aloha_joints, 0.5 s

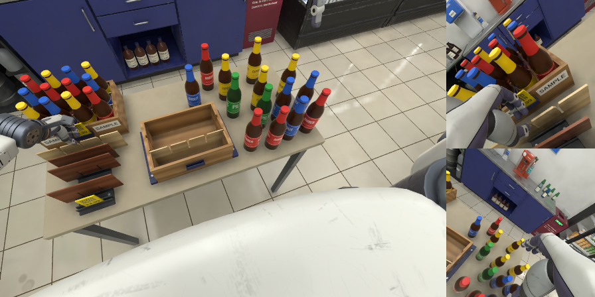R joints 87 72 -54 118 -101 93 -138, 489 -330 522, 0 0 -100, 100 0 0, 96, tips 15 -12 123, 21 106 124, 4 106 125, -13 107 122, -28 104 102. L joints 54 49 -71 77 47 -44 39, 655 332 135, 0 0 -100, -100 0 0, 13, tips 15 -33 124, 24 -61 125, 6 -61 125, -10 -40 66, -21 -39 59. Torso joints 810. Base. Head -20 61. Camera 112 -23 744, 46 -17 -87, -35 -94 0
[0.941, 0.853, -1.247, 1.340, 0.812, -0.769, 0.677, 0.14, 0.015, -0.033, 0.124, 0.024, -0.061, 0.125, 0.006, -0.061, 0.125, -0.010, -0.040, 0.066, -0.021, -0.039, 0.059, 1.514, 1.256, -0.939, 2.056, -1.771, 1.624, -2.413, 1.00, 0.015, -0.012, 0.123, 0.021, 0.106, 0.124, 0.004, 0.106, 0.125, -0.013, 0.107, 0.122, -0.028, 0.104, 0.102, 0.810, 0.000, 0.000, 0.000, -0.355, 1.056]

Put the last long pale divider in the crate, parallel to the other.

[0.932, 0.846, -1.247, 1.325, 0.804, -0.757, 0.677, 0.14, 0.015, -0.033, 0.124, 0.024, -0.061, 0.125, 0.006, -0.061, 0.125, -0.010, -0.040, 0.066, -0.021, -0.038, 0.059, 1.513, 1.256, -0.939, 2.056, -1.771, 1.624, -2.413, 1.00, 0.015, -0.012, 0.123, 0.021, 0.106, 0.124, 0.004, 0.106, 0.125, -0.013, 0.107, 0.122, -0.028, 0.104, 0.102, 0.810, 0.000, 0.000, 0.000, -0.355, 1.056]
